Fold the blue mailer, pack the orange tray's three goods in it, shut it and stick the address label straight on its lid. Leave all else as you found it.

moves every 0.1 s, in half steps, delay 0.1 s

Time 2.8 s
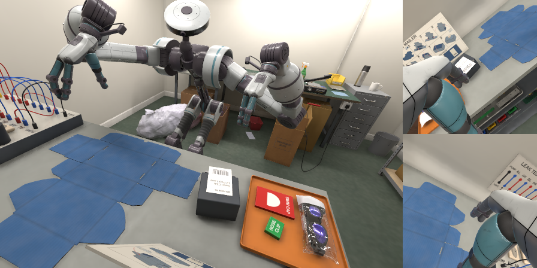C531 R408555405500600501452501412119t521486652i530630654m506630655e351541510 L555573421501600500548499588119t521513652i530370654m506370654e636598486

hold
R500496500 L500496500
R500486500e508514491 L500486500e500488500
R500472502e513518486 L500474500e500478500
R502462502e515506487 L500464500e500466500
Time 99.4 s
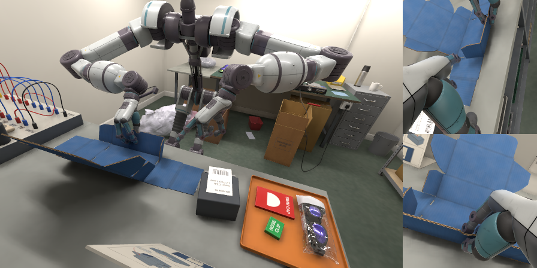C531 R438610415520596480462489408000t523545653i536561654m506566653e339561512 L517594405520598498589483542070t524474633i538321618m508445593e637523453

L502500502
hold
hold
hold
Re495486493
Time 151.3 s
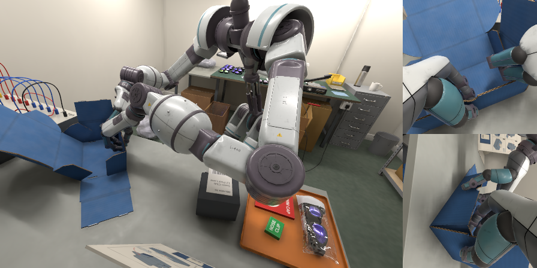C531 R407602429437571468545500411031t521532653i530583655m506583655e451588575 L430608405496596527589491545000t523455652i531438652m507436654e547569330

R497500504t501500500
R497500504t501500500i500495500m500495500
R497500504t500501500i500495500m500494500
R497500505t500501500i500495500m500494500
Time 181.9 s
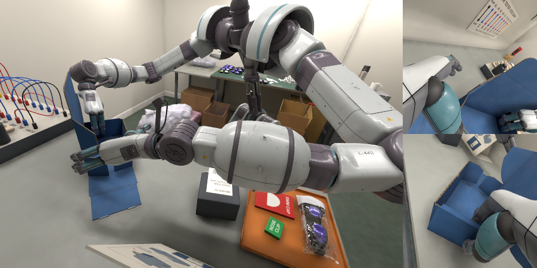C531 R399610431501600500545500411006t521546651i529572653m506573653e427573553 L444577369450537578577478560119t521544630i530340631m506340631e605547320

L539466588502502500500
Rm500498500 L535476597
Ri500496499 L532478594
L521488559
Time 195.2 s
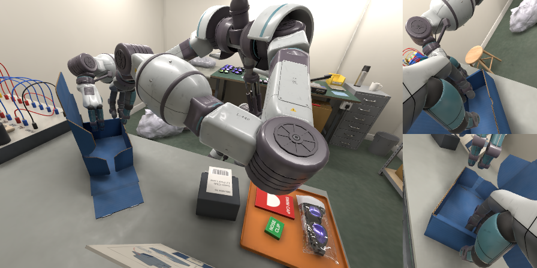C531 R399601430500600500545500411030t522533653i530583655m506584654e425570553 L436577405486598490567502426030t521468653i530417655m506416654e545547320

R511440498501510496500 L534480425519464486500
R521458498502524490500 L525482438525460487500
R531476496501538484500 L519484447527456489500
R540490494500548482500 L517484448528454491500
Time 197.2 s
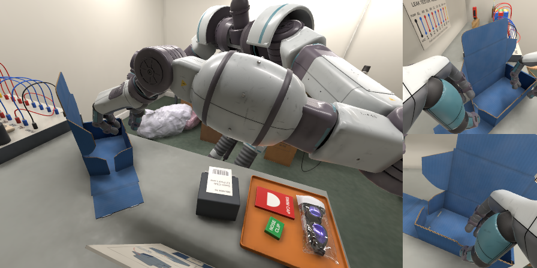C531 R432592417512596476412500453030t522533653i530583655m506583654e440591546 L452566370494591542599501513031t521468653i530417655m506416654e589536313

hold
hold
hold
hold
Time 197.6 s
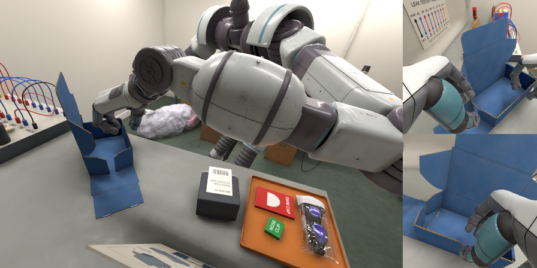C531 R432592418512597477411499454030t522533653i530583655m506583654e440591546 L451566370494591542599501513031t521468653i530417655m506416654e589535313

R500502500
hold
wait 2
R500524500 L497498495505484503500
R502546502500498498500 L493494493511466508500
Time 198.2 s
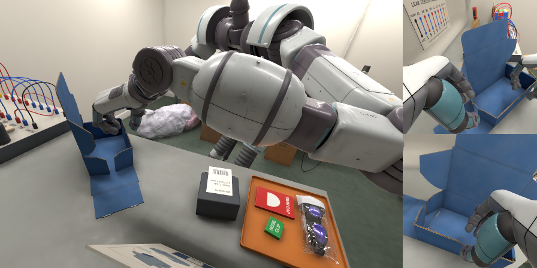C531 R432593417511597477411499454030t522533653i530583655m506583654e441592547 L451566370493591542599501514031t521468653i530417655m506416654e590535313

R501556504 L493492494513460509500
R501554504500498500500 L493490494513460509500
R500554502500498502500e517506526 L493494494513460509500
R498552502500498500500 L493494494512460511500
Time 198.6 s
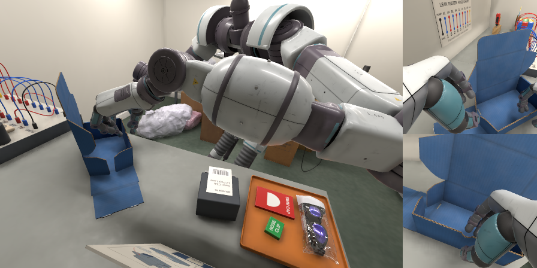C531 R432603418513597478412500452030t522533653i530583655m506583654e444594551 L449565369477586545592504539031t521468653i530417655m506416654e594536314

R500532502 L493494494512458511500
L493494496513458509500
R500500500 L493494496513460509500e489524506
L491494496513460509500e483528505
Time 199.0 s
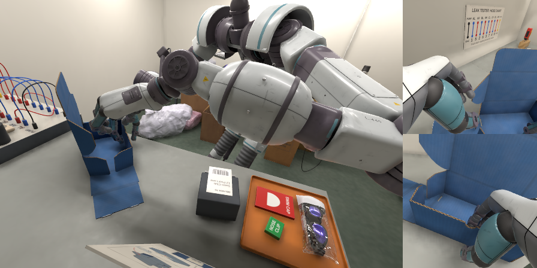C531 R432610418513597478413501452030t522533653i530583655m506583654e446594554 L447563368458579543575505565031t521468653i530417655m506416654e596539315

L490496498513460509500e474536507
L488496498513460509500
L488494498513460509500
L490496498511462506500
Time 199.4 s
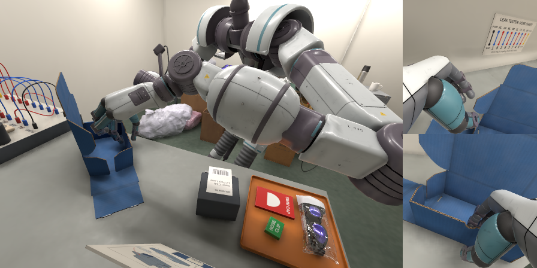C531 R432610418513597478412500452030t522533653i530583655m506583654e446595553 L444561366438571535550501587031t521468653i530417655m506416654e590549317

L494496501505474503500
hold
hold
hold
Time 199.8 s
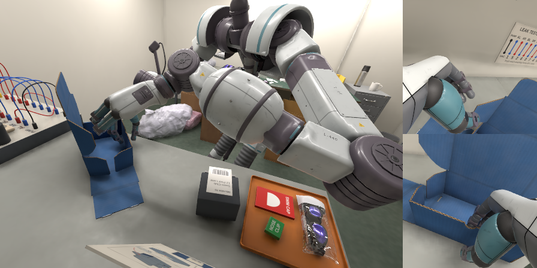C531 R432610418513597478412500452030t522533653i530583655m506583654e446595553 L442560366432568528536498593031t521468653i530417655m506416654e585553318

hold
hold
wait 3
R500498500t500503500i500496500m500497500
Rt500505500i500495500m500495500
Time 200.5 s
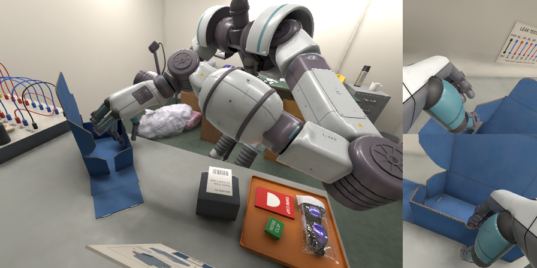C531 R432610418513597478412500452030t522533653i530583655m506583654e446595553 L443560366432568527536498593031t521468653i530417655m506416654e585553318

Ri500495500m500495500
Rt500504500i500495500m500495500
Rt500504500i500495500m500495500
Rt500504500i500495500m500495500
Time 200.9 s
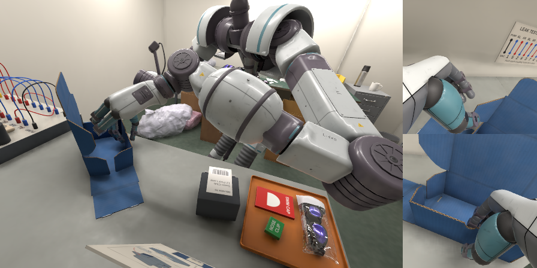C531 R432610418513597478412500452017t522539653i530576655m506576655e446595553 L443560366432568527536498593031t521468653i530417655m506416654e585553318

Rt499504500i500494500m500495500
Rt499504500i500494500m500495500
Rt500504500i500494500m500495500
Rt500505500i500498500m500494500
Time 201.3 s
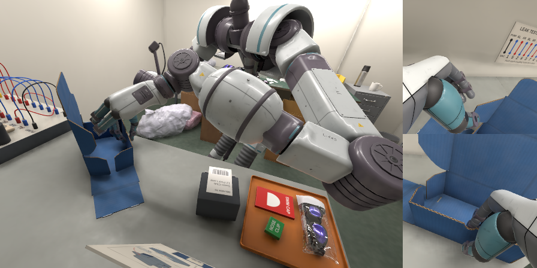C531 R432610418513597478412500452006t521544653i530569655m506570655e446595553 L443560366432568527536498593031t521468653i530417655m506416654e585553318

Rt500505500m500494500
Rt500505500
Rt500505498i500495498m500498498
Rt502516494i499488496m500494496
Rt503526489i499482493m501490495
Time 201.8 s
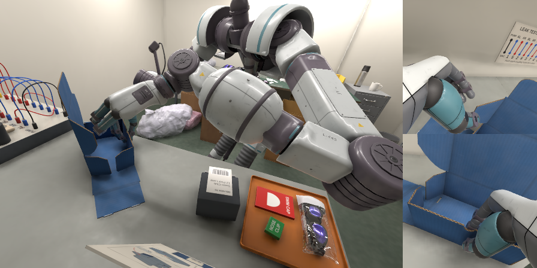C531 R432610418513597478413500452000t521547653i530567654m506567655e446595553 L443560366432568527536498593031t521468653i530417655m506416654e585553318

Rt504529487i499482492m501489494
Ri499482492m501489495
hold
Ri500482492
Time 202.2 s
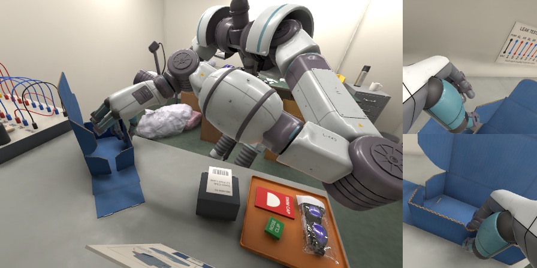C531 R432610418513597478413500452000t521548653i528565654m506566654e446595553 L443560366432568527536498593031t521468653i530417655m506416654e585553318

Rt504528488
hold
hold
R496500499 L483502494
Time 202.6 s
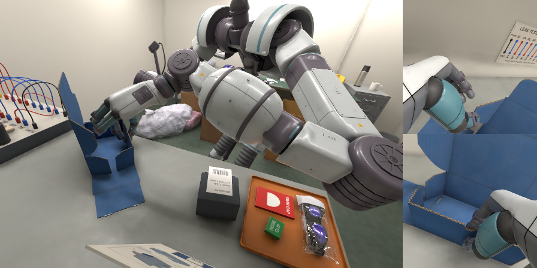C531 R432610418513597478412500452000t521548653i530565654m506566654e446595553 L443560366432568527536498593031t521468653i530417655m506416654e585553318

R492500498 L466504489
R485502495 L456506487e467510503
R481502492 L458504487e467508501
R481500494 L460502488e469510504
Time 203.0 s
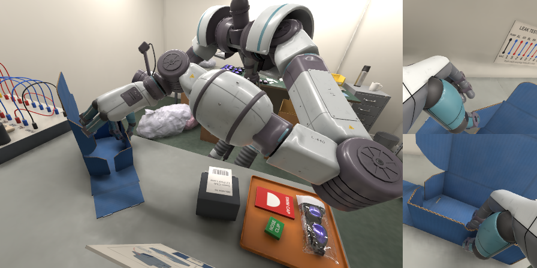C531 R429610418513597478412500452000t521548653i530565654m506566655e446594553 L435561363432568528536498593031t521468653i530417655m506416654e580555319

R485500495 L464504488e469514504
R485500495 L475500491e481506502
R491502496
hold
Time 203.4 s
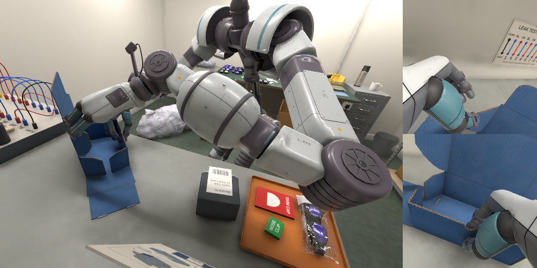C531 R426610416513597478413501452000t522548653i530565654m506566655e444593552 L429561361432568528536498593031t521468653i530417655m506416654e574557320

hold
hold
hold
L489520512
L477538522500498502500
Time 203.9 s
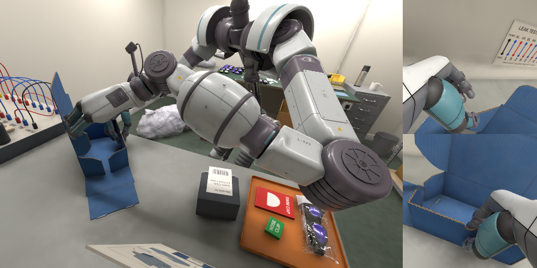C531 R426610416513597478413500452000t522548653i530565654m506566655e444593552 L429561361432568527536498593031t521468653i530417655m506416654e574557320

R498500500 L473542523
L474532517
L475526513
L478524510
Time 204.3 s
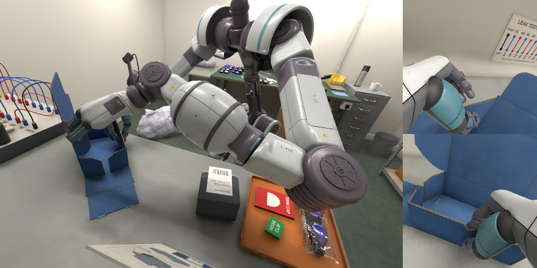C531 R426610416513597478413500452000t522548653i530565654m506566655e444593552 L423569366431568527535499594031t521468653i530417655m506416654e568565324

hold
L498504502
L500500500
hold
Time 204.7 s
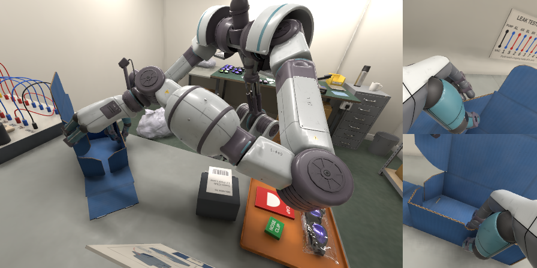C531 R426610416513597478413500452000t522548653i530565654m506566655e444593552 L421572367431568527535499594031t521468653i530417655m506416654e566566325

Lt500497500i500503500m500501501
Lt500494500i500507500m500504501
Lt500494500
Lt500494500i500507500m500506500
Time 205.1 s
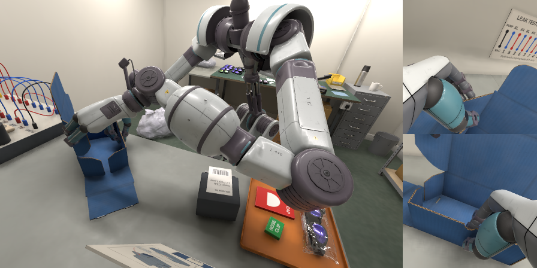C531 R426610416513597478412500452000t522548653i530565654m506566655e444593552 L421572367431568527535499594022t521463654i530422655m506419655e566567325

Lt500495500i500507500m500506500
Lt500495500i500507500m500506500
Lt500495499i500503499m500506499
Lt500495499i500500499m500506499
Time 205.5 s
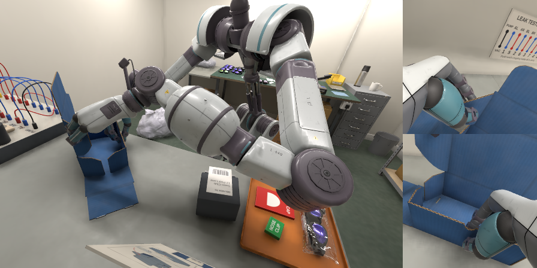C531 R426610416513597478412500452000t522548653i530565654m506566655e444593552 L421572367431568527535499594010t521458654i530429655m506426655e566567325

Lt500495500m500506500
Lm500505500
Lt500497500m500502500
Lt500495500m500499500
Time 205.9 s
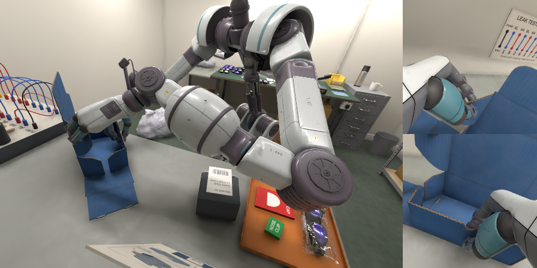C531 R426610416513597478412500452000t522548653i530565654m506566655e444593552 L421572367431568527535499594002t521453653i530428654m506432655e566567325

Lt500496499i500502500m500502499
Lt501491497i500506498m501505498
Lt501487495i500509497m501508497
Lt501486495i500509497
Lt501486495m500508497
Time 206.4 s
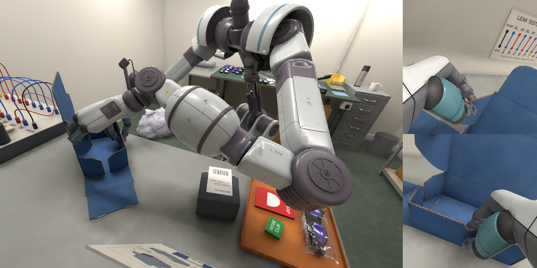C531 R426610416513597478412500452000t522548653i530565654m506566655e444593552 L421572367431568527535499594000t522450653i530431654m506433655e566567325

hold
hold
Li499507497
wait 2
L500500498500502500500e503490495
L496500489500518500500e524470482
L491502482502536500500
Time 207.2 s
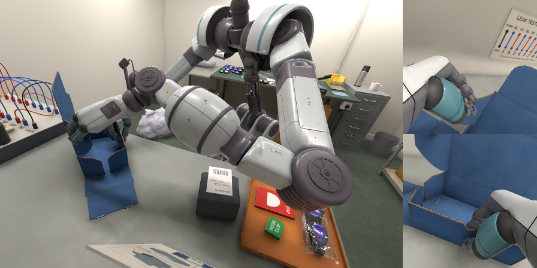C531 R426610416513597478412500452000t522548653i530565654m506566655e444593552 L421572367431568527536499593000t521450653i530431654m506433655e566566325

L491502476502546500500
L489502475502548500500
L484500476502548500500
L482500478502546500500
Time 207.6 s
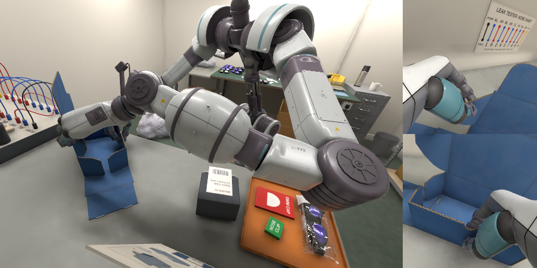C531 R426610416513597478412500452000t522548653i530565654m506566655e444593552 L419572364445568549565498576000t522450653i530431654m506433655e574553318

L480500480504546503500
L480502480504546503500
L477500481502546500500
L475500483500546500500
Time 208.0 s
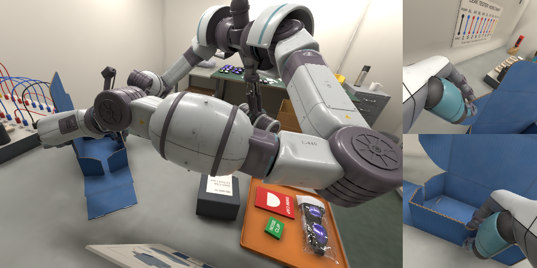C531 R426610416513597478412500452000t522548653i530565654m506566655e444593552 L416572361465567565587498549000t522450653i530431654m506434654e570546316

L474502487500546502500
L473502490502546502500
L475502495502548500500
Rm501489494 L472502498502548500500
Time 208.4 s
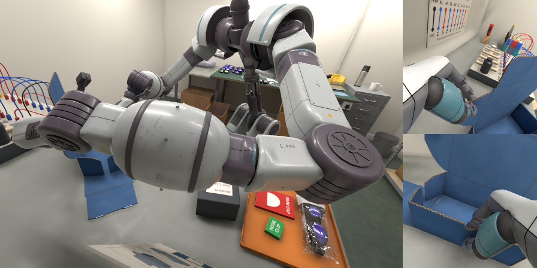C531 R426610416513597478412500452000t522548653i530565654m506566655e444593552 L412572359488567574599499517000t522450653i530431654m506434655e556550319

L471502502500548500500
L477502503500540500500e412498523
L495500503500508498500
L516500499498472498500
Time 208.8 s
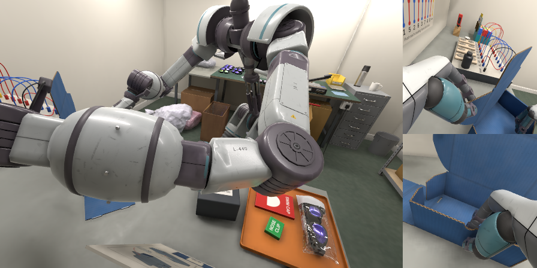C531 R426610416513597478412500452000t522548653i530565654m506566654e444593552 L407572359510566575599499487000t522450653i530431654m506434655e542551322

L531498498498454500500
L535498501498450500500
L529498506500450500500
L525498509500450500500
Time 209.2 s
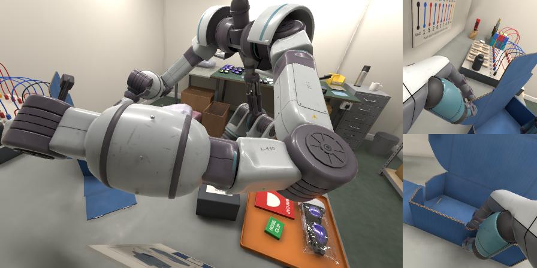C531 R426610416513597478412500452000t522548653i530565654m506566654e444593552 L412572359490567574599498515000t522450653i530431654m506434655e557549318

L526498513500452500500e568486489
L525498515500456502500e553504499
L516498509500472502500
hold
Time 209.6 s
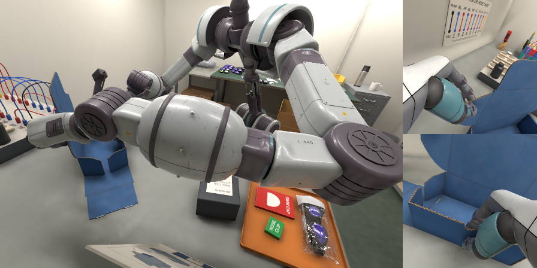C531 R426610416513597478413501451000t522548653i530565654m506566654e444593552 L416572361465567566587498548000t522450653i530431654m506434655e571547316

hold
R498502500500500500500
hold
hold
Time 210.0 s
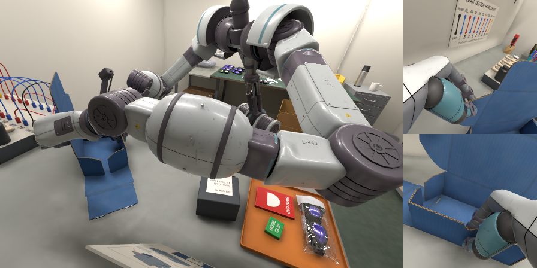C531 R426610416513597477413500451000t522548653i530565654m506566654e444593552 L416572361462567564585498552000t522450653i530431654m506434655e573547316

hold
hold
L500500500
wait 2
Lt500492497i500504499m500504498
Lt500499500i500501500m500501500
Lt500501500i500499500m500499500
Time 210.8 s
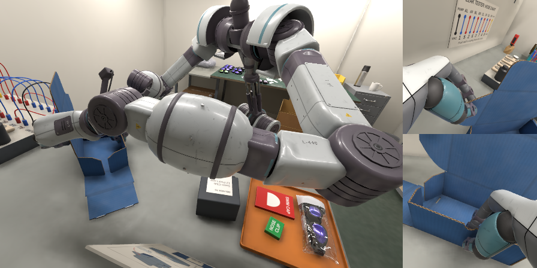C531 R426610416513597477413500451000t522548653i530565654m506566654e444593552 L416572361462567564585498552000t522450653i530431654m505434655e573547316

hold
Lt500500499i500499500m500499500
Lt500501500i500499500m500499500
Lt500504500i500495500m500495500
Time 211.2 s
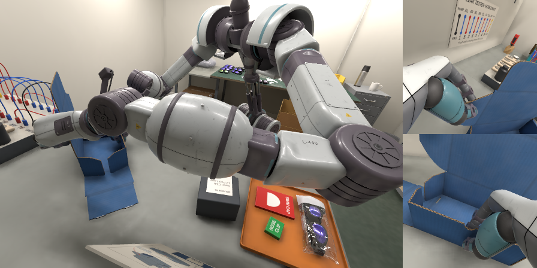C531 R426610416513597477413500451000t522548653i530565654m506566654e444593552 L416572361462567564585498552002t522453653i530429654m505432655e573547316

Lt500510500i500491500m500489500
Lt500512500i500488501m500487500
Lt500512500i500487501m500488500
Lt500508500
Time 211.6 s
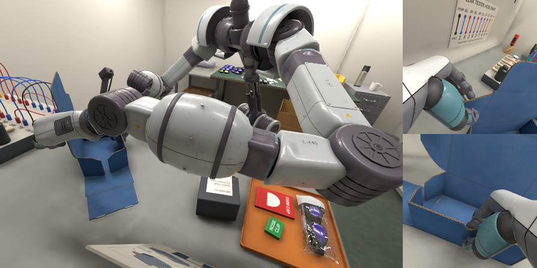C531 R426610416513597477413500451000t522548653i530565654m506566654e444593552 L416572361462567564585498552026t521464653i530417655m505418655e573547316

Lt500505500i500496500
hold
Li500502500
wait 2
L506492493
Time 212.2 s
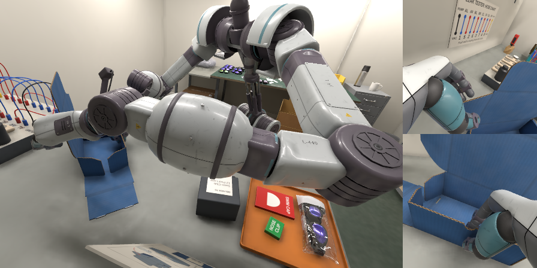C531 R426610416513597477413500451000t522548653i530565654m506566654e444593552 L416572361462567564585498552034t521469653i530414655m505415655e573547316

L515480475
L524470460500498500500
L532466455
L543470460
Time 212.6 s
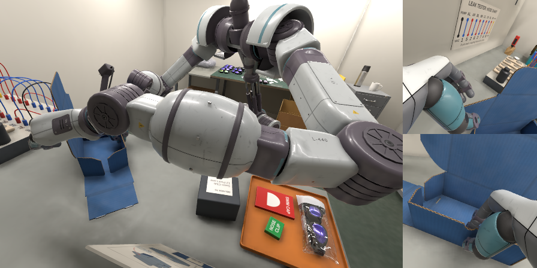C531 R426610416513597477413500451000t522548653i530565654m506566654e444593552 L419569356462567564585498553034t521469653i530414655m505415655e576544315

L564478466
L581488476496504499500
L587498485490508498500
L582510496483516494500
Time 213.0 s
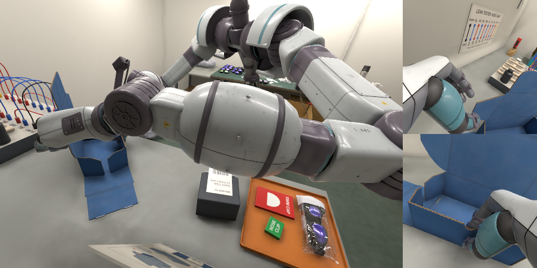C531 R426610416513597477413500451000t522548653i530565654m506566654e444593552 L434564348462568563585499552034t521469653i530414655m505415655e594535314

L576524509473526490500
L568532518466534489500
L565536521462536488500
R500500500 L565538521460538488500e520476500
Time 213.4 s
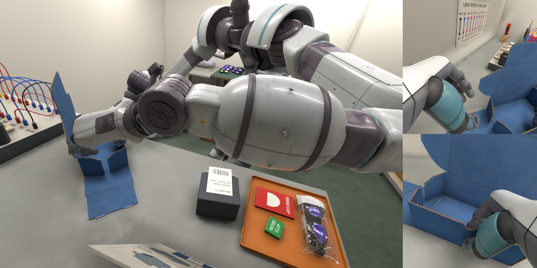C531 R426610416513597477413500451000t522548653i530565654m506566654e444593552 L449569349475580554593503538034t521469653i530415655m505415655e601530314

L567538522460538488500
L567538524459538490500
L568540526460536488500
L569540524460536488500
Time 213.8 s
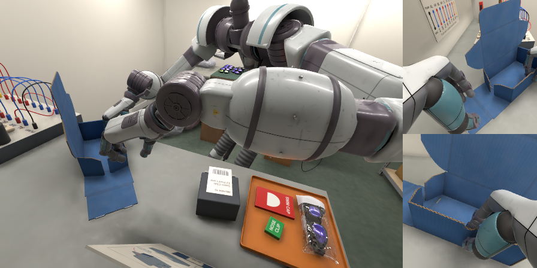C531 R426610416513597477413500451000t522548653i530565654m506566654e444593552 L464577353494595532599503510034t521469653i530415655m505415655e607525315

L569540524460536488500
L569540524460536488500
L570540527460536488500
L557534522467530489500
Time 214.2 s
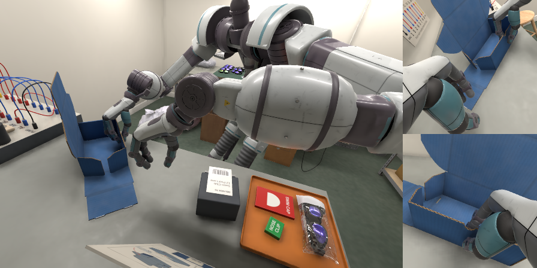C531 R426610416513597477413500451000t522548653i530565654m506566654e444593552 L480586357506600502599495485034t521469653i530415655m505415655e611523316

L529516510483516494500
L506504501
hold
hold
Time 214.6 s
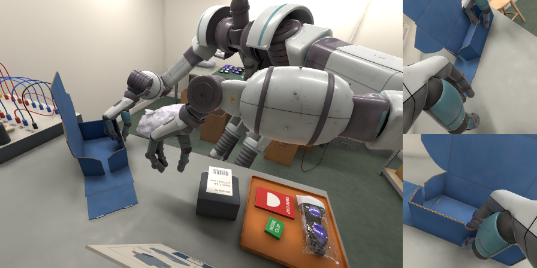C531 R426610416513597477413500451000t522548653i530565654m506566654e444593552 L487590359509599485595487473034t521469653i530415655m505415655e613522316

hold
hold
Lt500504501i500495501m501503497
Lt500516503i498481503m501518485
Lt500530502i495471502m502529463
